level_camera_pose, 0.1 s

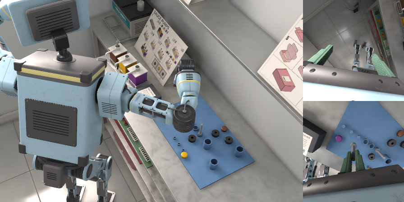R 188 1384 1228, 1 100 -1, 97 -1 -24, 11. L -561 1170 1469, 0 100 0, 97 0 -22, 110. Base. Camera 1578, 1 76 65, 100 -1 0
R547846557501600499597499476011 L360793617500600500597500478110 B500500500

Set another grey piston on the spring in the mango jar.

R538843567500600500597500475000
